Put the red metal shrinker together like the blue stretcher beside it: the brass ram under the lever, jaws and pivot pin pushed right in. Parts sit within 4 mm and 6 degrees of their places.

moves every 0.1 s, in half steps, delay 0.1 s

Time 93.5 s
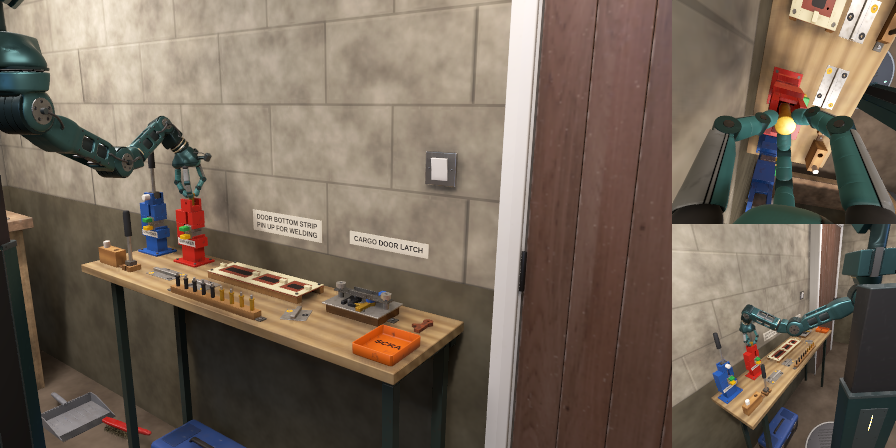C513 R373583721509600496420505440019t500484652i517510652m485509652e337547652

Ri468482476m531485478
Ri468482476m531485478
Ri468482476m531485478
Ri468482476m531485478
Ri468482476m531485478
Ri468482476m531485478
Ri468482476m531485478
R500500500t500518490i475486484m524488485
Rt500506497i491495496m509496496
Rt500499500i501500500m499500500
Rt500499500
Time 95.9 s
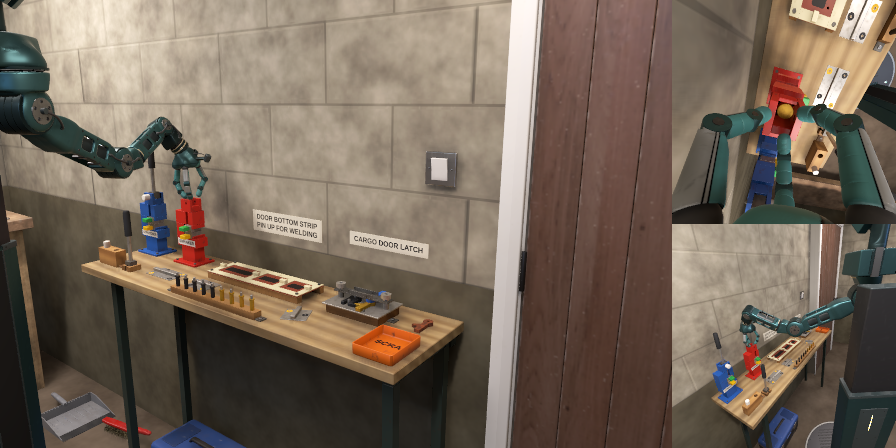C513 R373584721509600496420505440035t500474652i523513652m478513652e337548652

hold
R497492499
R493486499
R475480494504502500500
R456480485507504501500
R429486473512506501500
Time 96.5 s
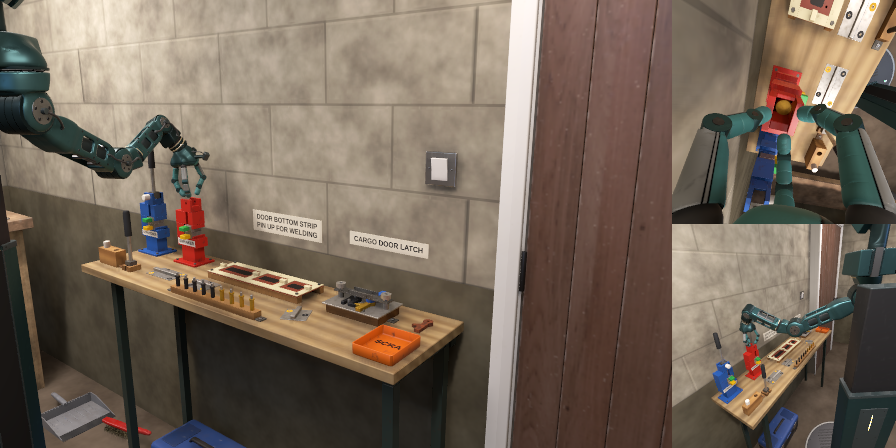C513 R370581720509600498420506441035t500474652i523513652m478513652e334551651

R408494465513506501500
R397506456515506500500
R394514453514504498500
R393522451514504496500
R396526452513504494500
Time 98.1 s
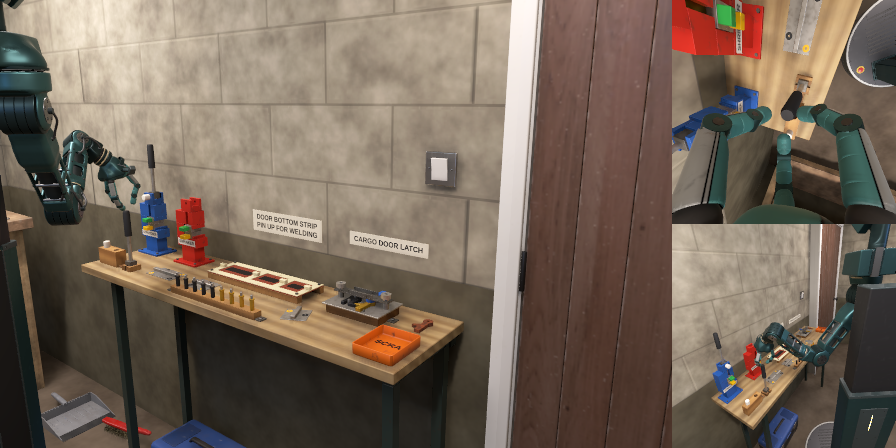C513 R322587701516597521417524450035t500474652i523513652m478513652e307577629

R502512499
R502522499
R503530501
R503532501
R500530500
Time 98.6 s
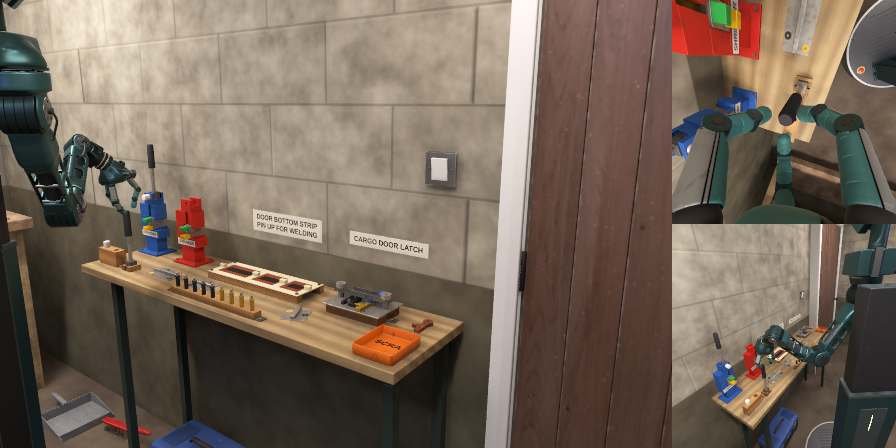C513 R323592701516597520417524450035t500474652i523513652m478513652e308579627

R500524500
R499516498
R500508500
hold
hold
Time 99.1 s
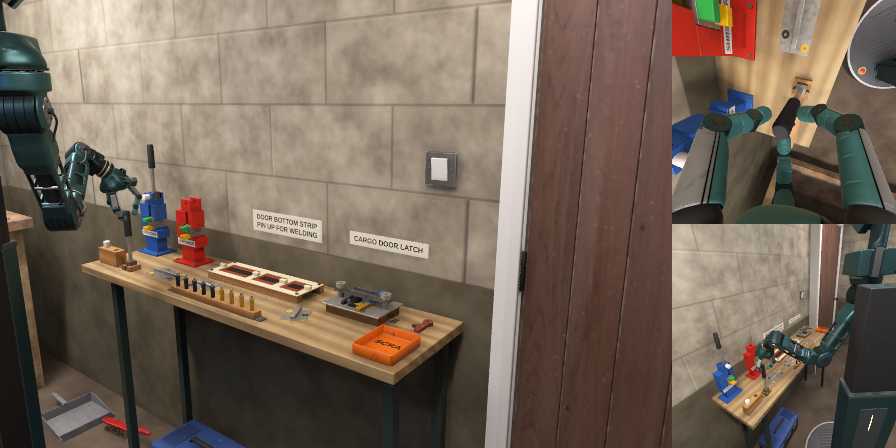C513 R323597701516597521417524450035t500474652i523513652m478513652e308580625

Rt500502500i498499500m502499500
Rt500504500i496498500m504498500
Rt500504500
Rt500504500i496498500m504498500
Rt500504500i496498500m504498500
Rt500504500i496498500m504498500
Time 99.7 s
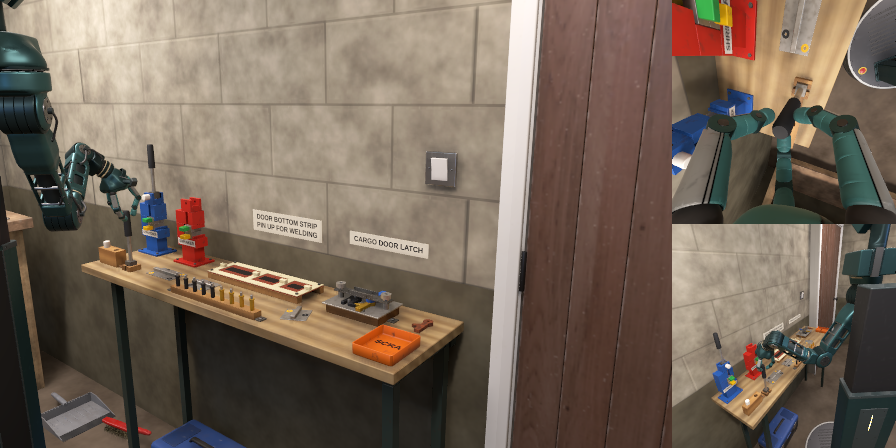C513 R323597701516597521417524450024t500480652i518510652m482510652e308580625

Rt500504500i496498500m504498500
Rt500499500i496498500m500500499
Rt500504498i494497497m507496497
Rt500515493i482490489m519489489
Rt500519490i478487485m524486485
hold
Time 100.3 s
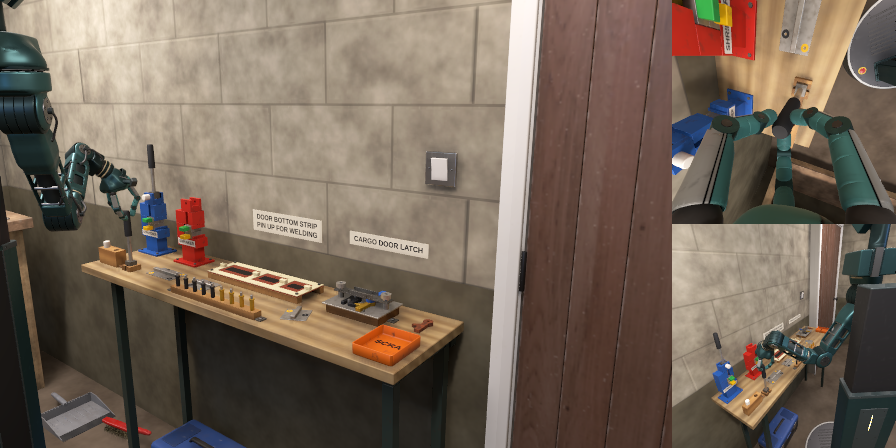C513 R323597701516597521417524450017t500483652i514508652m485509652e308580625

Rt500517491
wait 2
R500490500
R500482500
R505464502t500518490i478487485m524485484
R512448503t500517491i479488486m523486485
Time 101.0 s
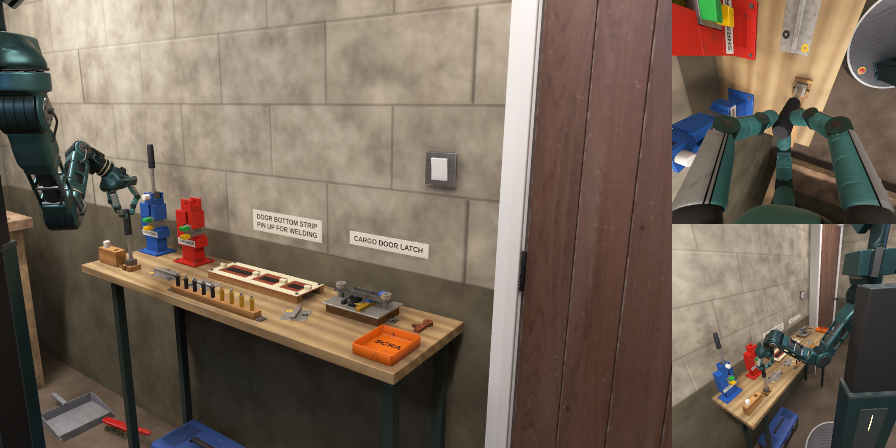C513 R323594701516597520417524450017t500483651i514508652m485509652e308579626

R525428506501500497500t500519490i476487484m526485483
R537416510t500522488i474485481m528483480
R547406512501500497500t500524486i471483478m531482476
R554400513503500497500
R556398512505500496500
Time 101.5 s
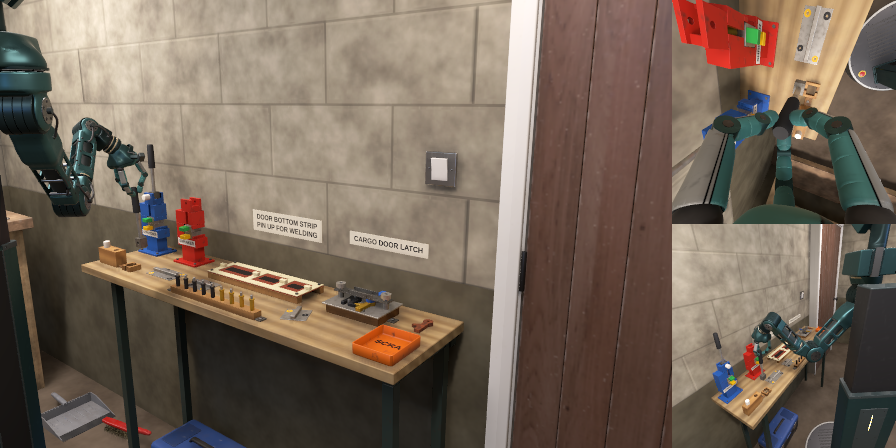C513 R333572704518596522417526450017t500484651i514508651m485509652e312570638

R555396511505500496500
R555396511505500496500
R557398510505500496500
R562404512506500495500
R568410516508500494500
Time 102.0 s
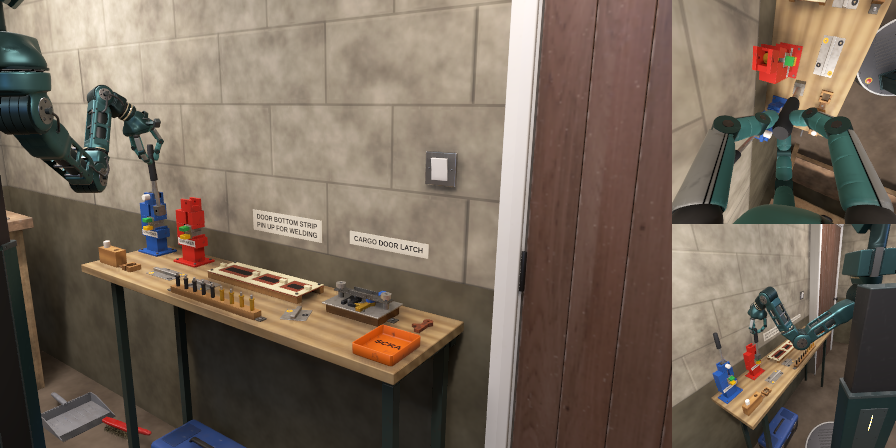C513 R349546707521594526419531451017t500484651i514508651m485509652e320554651

R577428520510500493500
R580446523510502493500
R571474521508502494500
R554496518508500494500
R529510511
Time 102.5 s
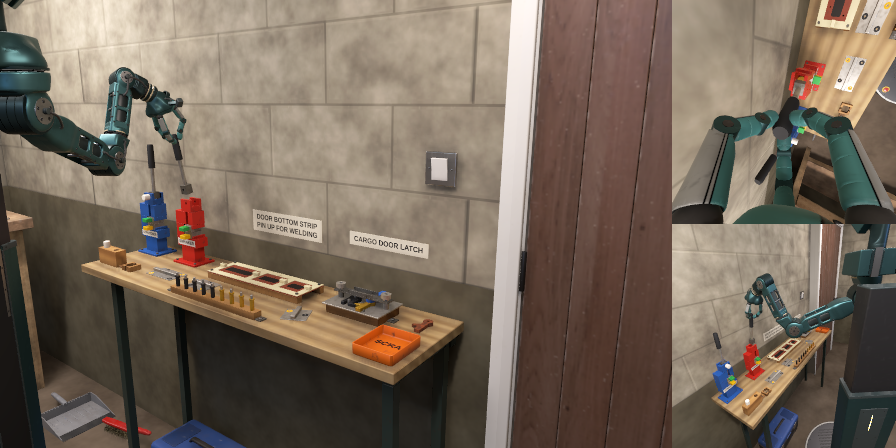C513 R367535713526591532420539454017t500484651i514508651m485509652e331547654

R511510504
R502506499
R499500498
hold
hold
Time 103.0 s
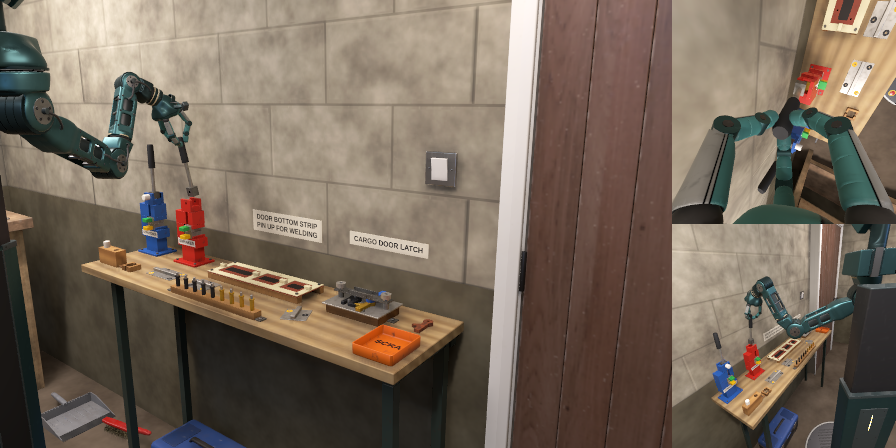C513 R369537714526591533420540454017t500484651i514508651m485509652e332548653

hold
hold
hold
hold
hold
R499500498
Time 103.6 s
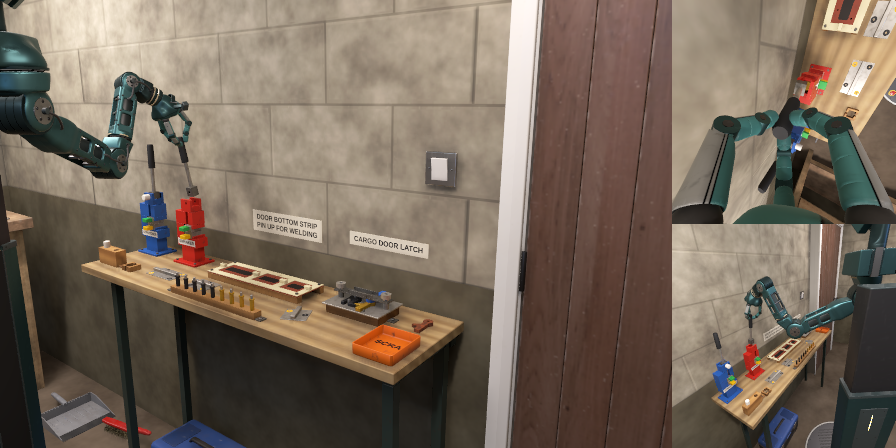C513 R369537714526591533420540455017t500484651i514508651m485509652e332548653

R497504499501500502500i471485478m531481476
R497508499i471485478m531481476
R499508498501500502500i471485478m531481476
R498506496i471485479m531481477
R498504496i471485479m531481476
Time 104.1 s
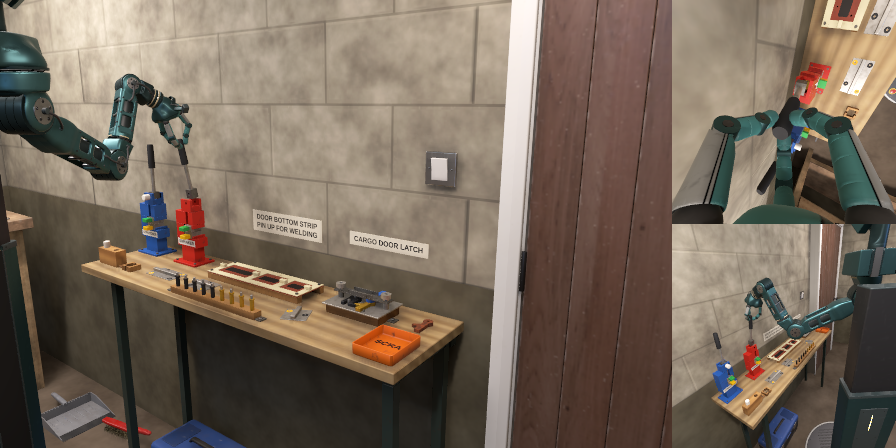C513 R369539714525591533420539455017t500484651i514508651m485509652e332549652

R496504495i471485479m531481476
R495500494t499523486i471485479m531481476
R495498494t499523486i471485479m530481476
R498498495t499523486i471485479m530481476
R503500501496500502500t499523486i471485479m530481476
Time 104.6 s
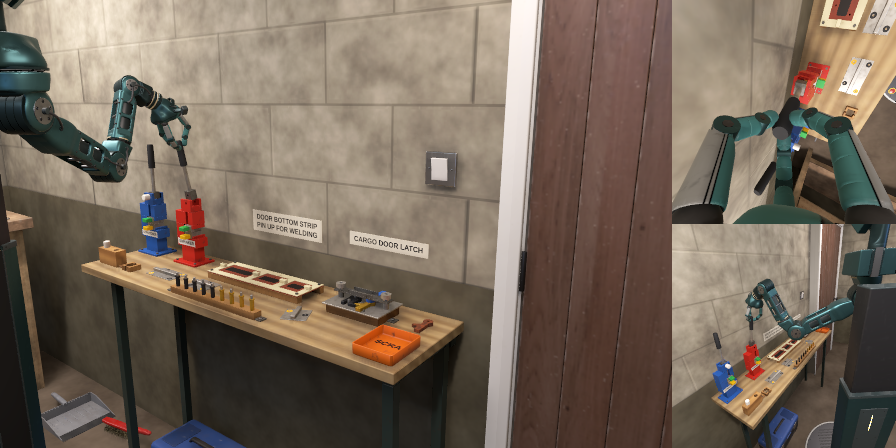C513 R368540713525591533420539455017t500484651i514508651m485509652e332551651

R509498511492500506500t499523486i471485479m530481476
R515498519489500509500t499523486i471485479m530481476
R520500524488500512500t499523486i471485479m530481476
R520502526487500510500t499523486i471485479m530481476
R519502522489500509500t499523486i471485479m530481476
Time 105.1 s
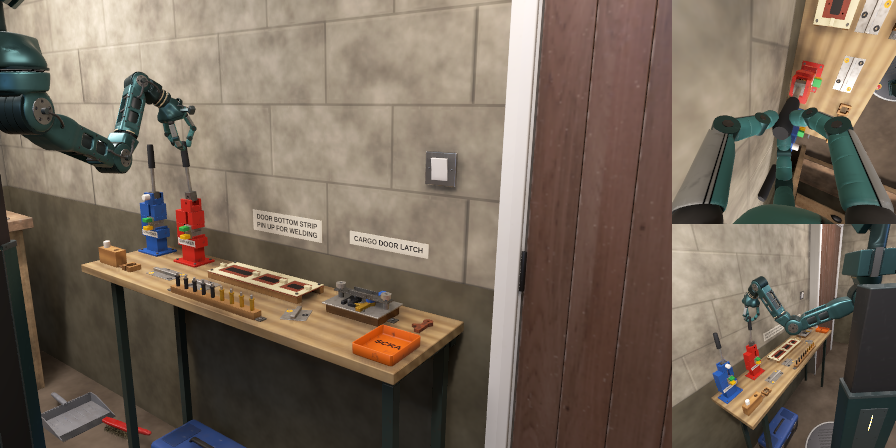C513 R372541718518596524417527451017t500484651i514508651m485509652e336542655

R510502513494500505500t499523486i471485479m530481476
Rt499523486i471485479m530481476
Rt499523486i471485479m530481476
Rt499523486i471485479m530480476
Rt499523486i471485479m530480476
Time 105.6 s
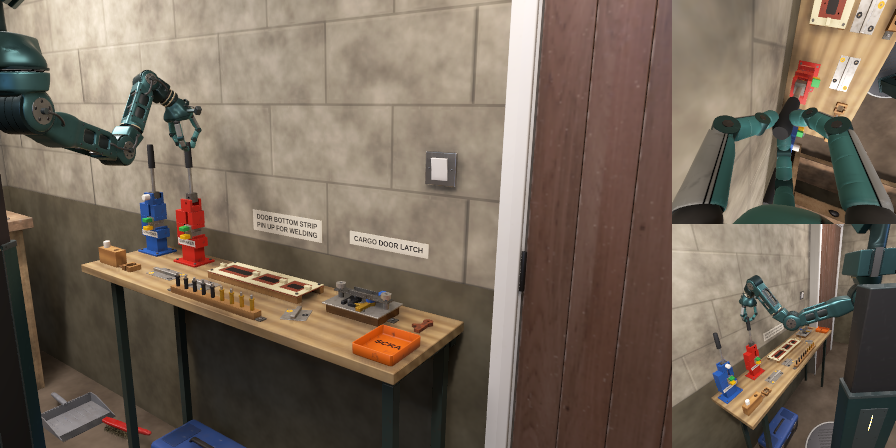C513 R373542720515597520416524450017t500484651i514508651m485509652e337539656

R497500503t499523486i471485479m530480476
R496504506t499523486i471485479m530480476
R495508504t499523486i471486479m530480476
R497510499t499523486i471486479m530480476
R499510498t499523486i471486479m530480476
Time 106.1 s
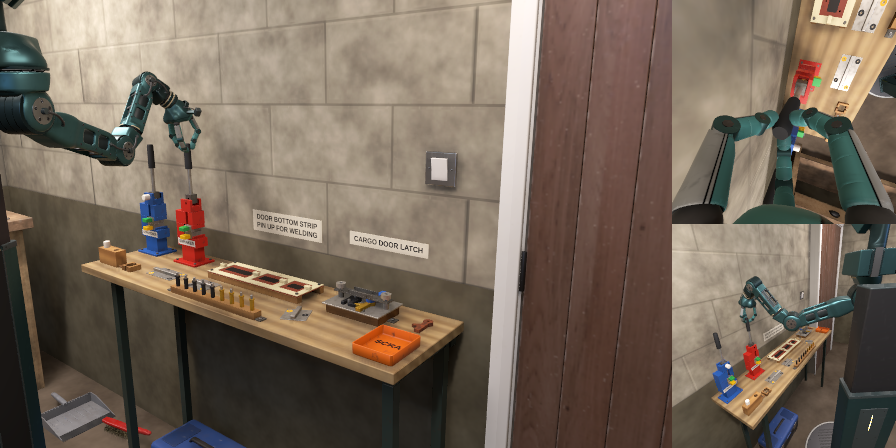C513 R372544721515597520416524450017t500484651i514508651m485509652e337540655

R501510497t499523486i471486479m530480476
R503510497t499523486i471486479m530480476
R503508497t499523486i471486479m530480476
Rt499523486i471486479m530480476
Rt499523486i471486479m530480476
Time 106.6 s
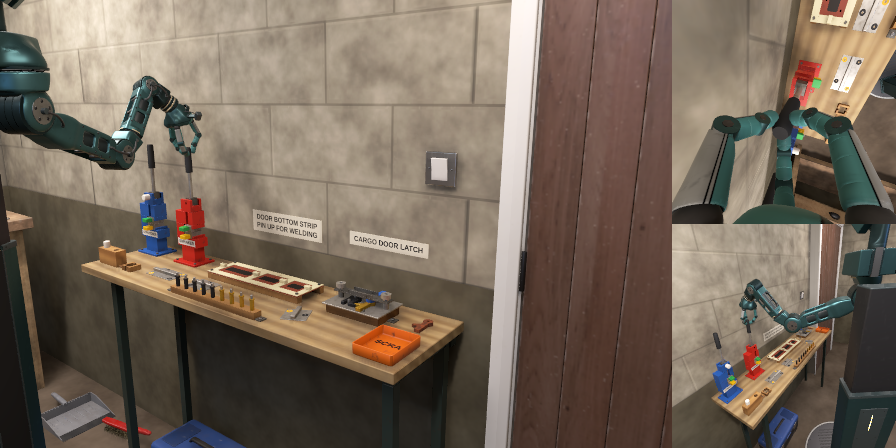C513 R373546720515597521416524450017t500484651i514508651m485509652e337542655

Rt499523486i471486479m531480476
Rt499523486i471486479m531480476
R500502500t499518491i477489486m524484484
Rt500506497i492496496m509494496
Rt500499500i501500500m499500500
Rt500499500
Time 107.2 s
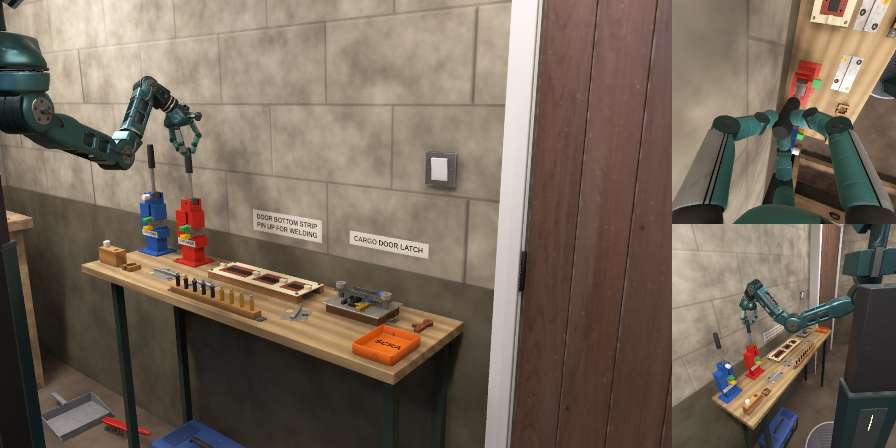C513 R373546720515597521416524451020t500482652i515509652m483510652e337542655

Rt500499500i501501500m499501500
Rt500498500i501501500m499501500
Rt500494500i505503500m495503500
Rt500493500i507504500m494503500
Rt500495500i505503500m496502500
Ri503502501
hold
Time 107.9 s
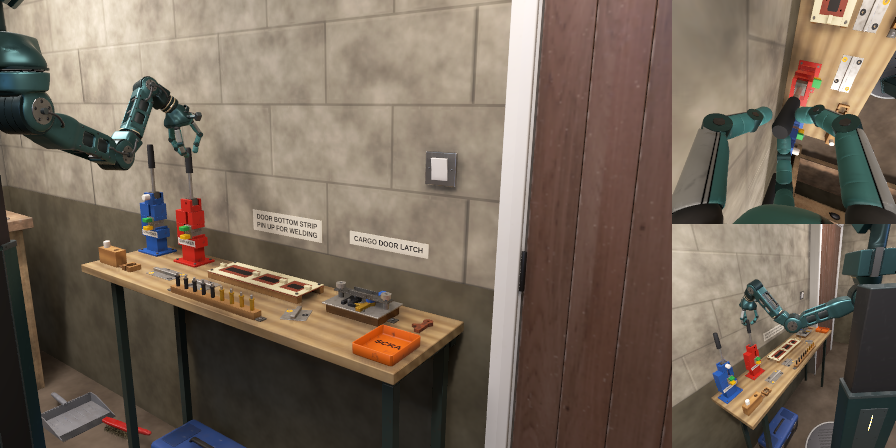C513 R373547720515597521416524451035t500474652i522513652m478513652e337542654

hold
hold
hold
R502500499t500500501
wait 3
R500492500
R498482501
R492470501498498501500
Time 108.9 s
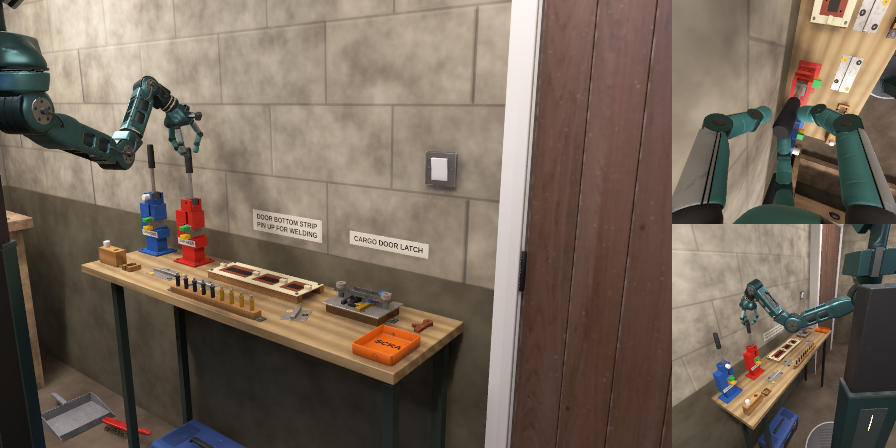C513 R373545720515597521416524451035t500474653i523513653m478513652e337541655

R482464504496496502500
R462470508494492501500
R441484511491488500500
R421510515489482500500
R411534516487480501500
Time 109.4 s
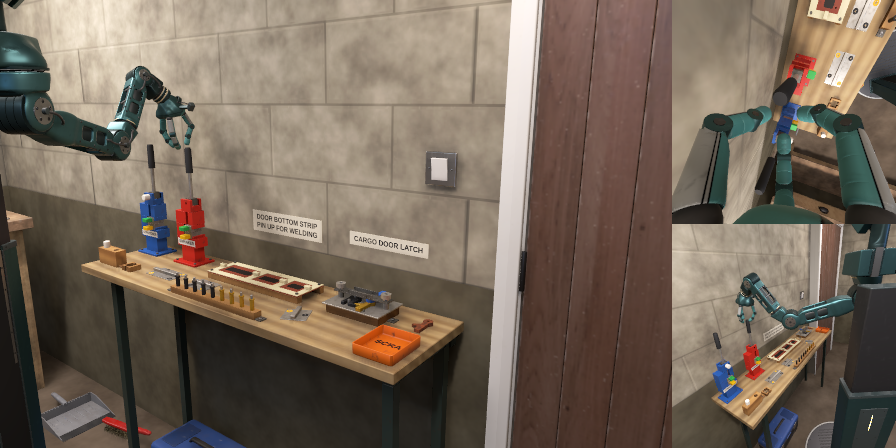C513 R361540722513598516421520442035t500474653i523513653m478513652e331535658

R409556512487480501500
R414566508490482502500
R421576505490484502500
R426582502493486503500
R430586500493486503500
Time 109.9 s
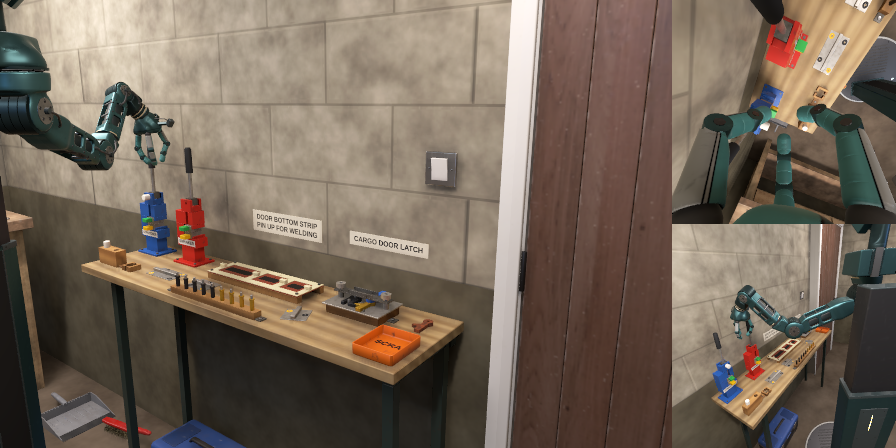C513 R339558724510599508431513429035t500474653i523513653m478513652e319545656

R432586500495486502500
R434588499495488502500
R436590500495488504500
R438592499495488504500
R437590497495488504500
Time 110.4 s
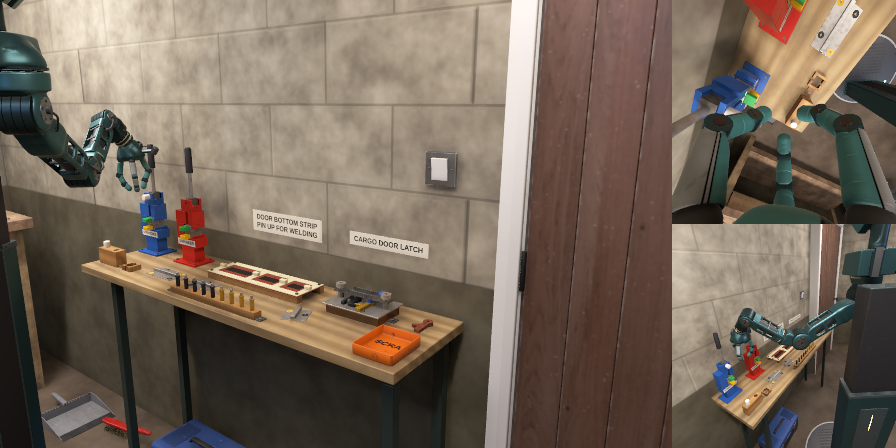C513 R322582724506600504440507421035t500474653i523513653m478513652e311556650

R436590498495490504500
R436590498497490503500
R434590499497488503500
R434586499498488505500
R436576500500490504500
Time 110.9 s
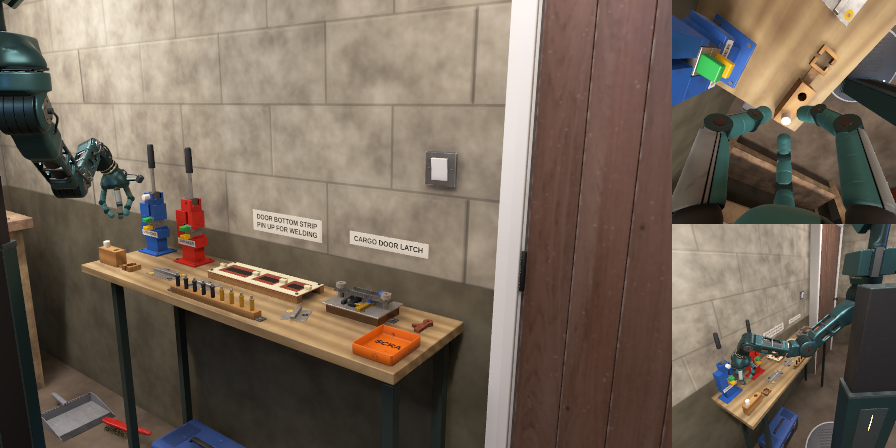C513 R305605724503600500448502415035t500474653i523513653m478513652e305561645

R443566499500492504500
R459546501502494504500
R474528501501496502500
R487514501
hold
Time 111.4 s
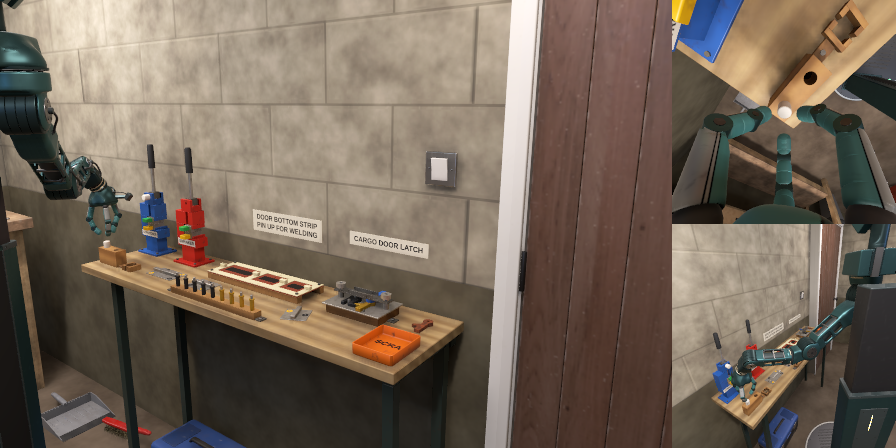C513 R295617724501600500452501412035t500474653i523513653m478513652e301561644

hold
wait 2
R499506498
R499514498501500502500
R499524498
R502528499
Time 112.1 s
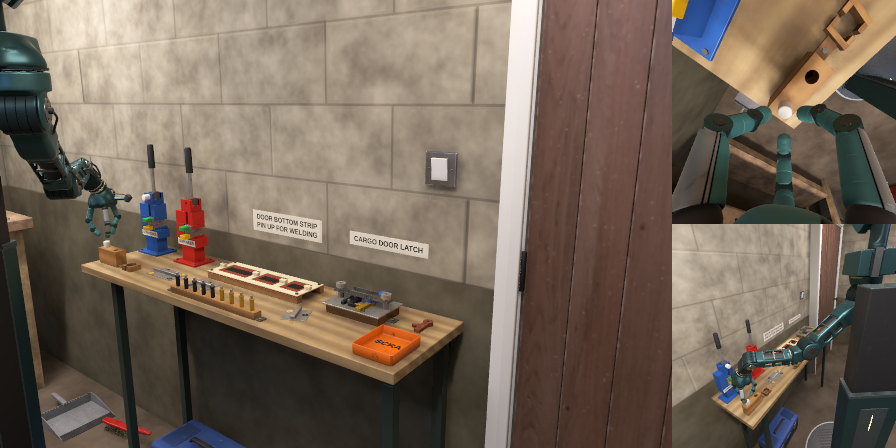C513 R294619724500600501452501412035t500474653i523513653m478513652e301562644

R500532500
R500532500
R500524500500498500500
R500516500
hold
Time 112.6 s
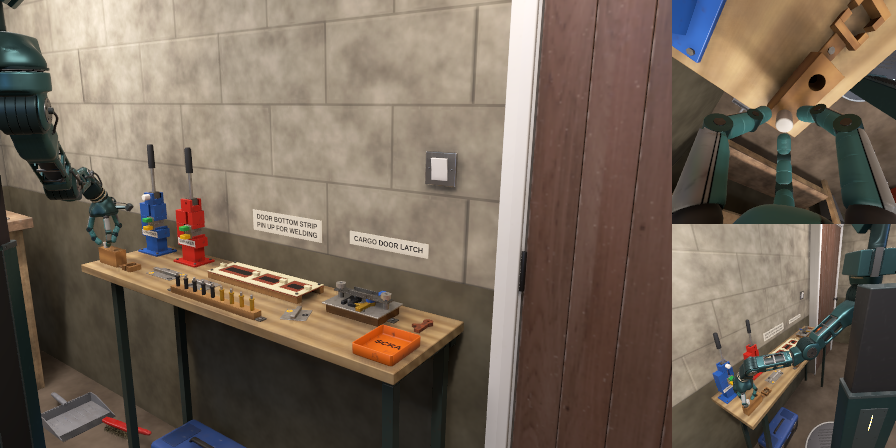C513 R295626724500600500453500412035t500474653i523513653m478513652e301561644

hold
hold
Rt500506500i495497500m504498500
hold
Rt500506500i495497500m504498500
